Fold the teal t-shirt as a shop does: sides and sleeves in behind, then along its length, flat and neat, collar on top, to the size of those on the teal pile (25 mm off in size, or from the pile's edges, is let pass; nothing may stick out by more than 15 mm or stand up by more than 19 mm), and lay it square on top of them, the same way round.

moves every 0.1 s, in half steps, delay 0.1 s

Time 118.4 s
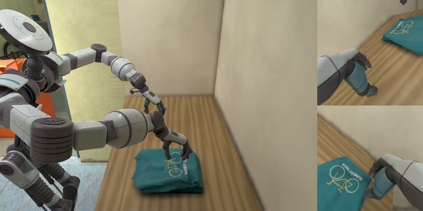C529 R516699480500600500599500514048t521524653i530592655m506593655e418608392 L486712602501600500406501534072t521488653i530396655m506396655e382632691

hold
hold
hold
R498500502
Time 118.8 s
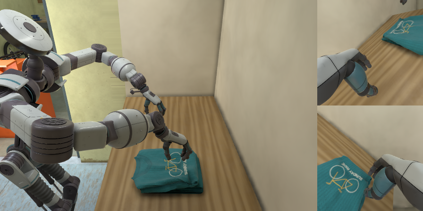C529 R516699480500600500599500514048t521524653i530592655m506593655e418608392 L486712602500600500406500534072t521488653i530396655m506396655e382632691

R496502506504502500500
R494506514508502502500e500500500
R488508524512502504500e502502502
R482510536518504506500e500508498
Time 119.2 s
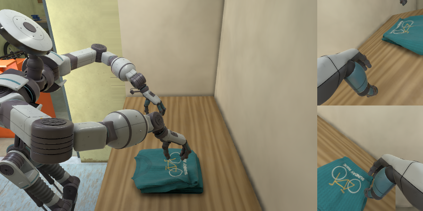C529 R514700483498600505599501513048t521524653i530592655m506593655e418609392 L486712602500600500406500534072t521488653i530396655m506396655e382632691

R476514546524508508500e502512500
R472514554530510510500e502516500
R466510564534510512500e500522496 L500498500
R458514570540512516500e500528496
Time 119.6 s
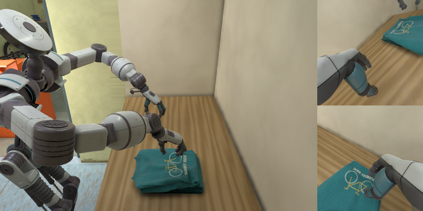C529 R508703496492596526600506507048t521524653i530592655m506593655e419612392 L486712602500600500406500534072t521488653i530396655m506396655e382632691

R454508576544514520500e500528496
R452498582548516524500e500528498
R446498586552518528500e500534498
R446488588556520530500e498534496
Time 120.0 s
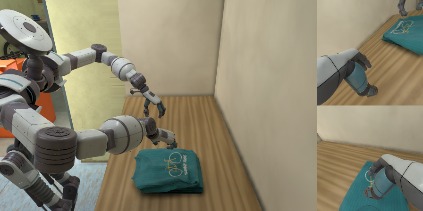C529 R497703515482579559597523500048t521524653i530592655m506593655e419618391 L486712602500600500406500534072t521488653i530396655m506396655e382632691

R442482586560522536500e496538494
R440472582562524542500e496542496
R444462578564526548500e494542494
R446458570564528552500e494544496
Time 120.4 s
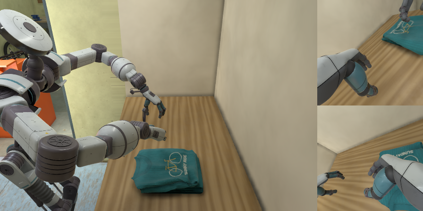C529 R484695534477537590586552500048t521524653i530592655m506593655e418627391 L486712602500600500406500534072t521488653i530396655m506396655e382632691

R450450562566528558500e492546496
R458446554568528562500e492546496
R466442544568528566500e494546500
R472444536568526570500e494546502
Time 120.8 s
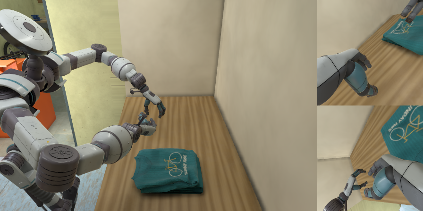C529 R476681547494482598555581518048t521524653i530592655m506593655e417636390 L486712602500600500406500534072t521488653i530396655m506396655e382632691

R480444528570524572500e498546506
R490446524570524574500e502546510
R496456516570520578500e502552514
R504460508572520578500e502548516
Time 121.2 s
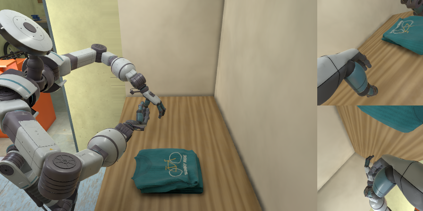C529 R475668550533443575514581556048t521524653i530592655m506593655e417646392 L486712602500600500406500534072t521488653i530396655m506396655e382632691

R506474500572518578500e502550518
R510486492572516578500e500550516
R510500486570516578500e498550516
R508508482570516576500e498550518
